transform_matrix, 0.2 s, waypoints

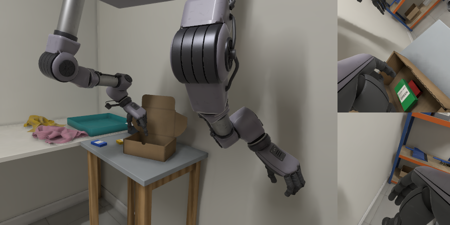R 207 -407 87, 34 -9 -94, -23 -97 1, 31, tips 15 24 124, 23 70 125, 5 70 125, -13 70 121, -33 71 109. L 308 214 114, 29 0 -96, -2 100 0, 61, tips 15 5 124, 25 -98 126, 5 -43 74, -11 -40 66, -27 -38 59. Base. Camera -456 -372 391, 86 48 -19, 49 -87 4
right matrix: 0.910 -0.234 0.342 0.207 -0.216 -0.972 -0.089 -0.407 0.353 0.007 -0.936 0.087; gripper: 0.031; thumb: 0.015 0.024 0.124; index: 0.023 0.070 0.125; middle: 0.005 0.070 0.125; ring: -0.013 0.070 0.121; little: -0.033 0.071 0.109
left matrix: -0.956 -0.025 0.292 0.308 -0.025 1.000 0.004 0.214 -0.292 -0.003 -0.956 0.114; gripper: 0.061; thumb: 0.015 0.005 0.124; index: 0.025 -0.098 0.126; middle: 0.005 -0.043 0.074; ring: -0.011 -0.040 0.066; little: -0.027 -0.038 0.059
base: 0.000 0.000 0.000

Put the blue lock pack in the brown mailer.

right matrix: 0.910 -0.234 0.342 0.206 -0.216 -0.972 -0.090 -0.406 0.353 0.007 -0.936 0.087; little: -0.033 0.070 0.109
left matrix: -0.933 0.125 0.337 0.269 0.118 0.992 -0.041 0.261 -0.339 0.001 -0.941 0.122; gripper: 0.062; thumb: 0.015 0.006 0.124; index: 0.025 -0.100 0.126
